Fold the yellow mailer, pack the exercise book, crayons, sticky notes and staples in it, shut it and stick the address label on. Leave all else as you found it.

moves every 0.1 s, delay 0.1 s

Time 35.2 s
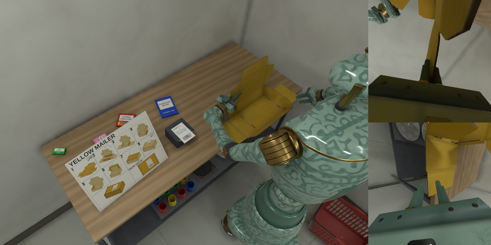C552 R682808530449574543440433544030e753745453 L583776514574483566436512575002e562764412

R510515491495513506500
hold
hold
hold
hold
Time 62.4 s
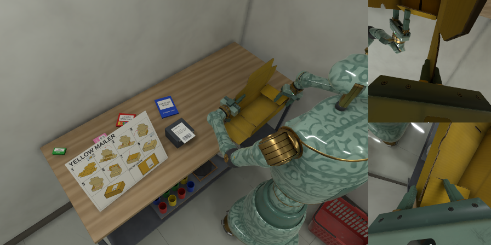C552 R648798516471595505406470516068e731743486 L588775509574482564435500576002e564768406

R502500501500497498503
R504500501500494496508
R505500502499493495500
R506501502499493496506
R507502503500494497500
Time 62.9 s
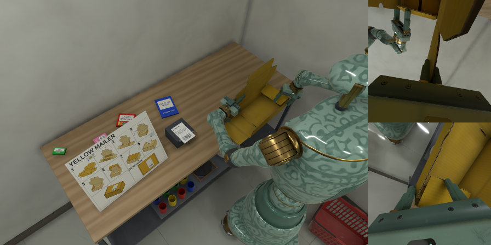C552 R649798516475597502404475509082e730742488 L588775509574481564435500576002e564768406

R507502503500494498505
R507502503500494498500
R505501503500495498500
R504501502
hold
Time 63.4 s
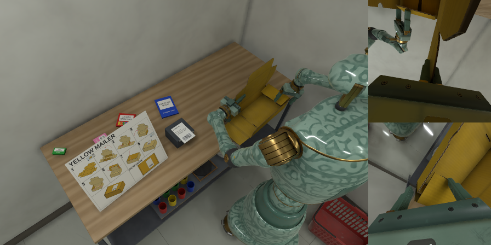C552 R651798518477597500403477498088e730741488 L589775509574481564435500576002e564768406

hold
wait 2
R502502501500499499500
R503501502500498498500
R503501502500497498500
R502502503500496498500
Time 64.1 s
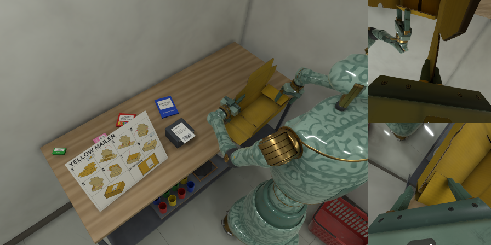C552 R652798518477597499403477496088e730741489 L589775509574481564435500576002e564768406

R500502503500495499500
R499502503501495499500
R498501502500496500500
R497500500500497502500
R497499500500500504500
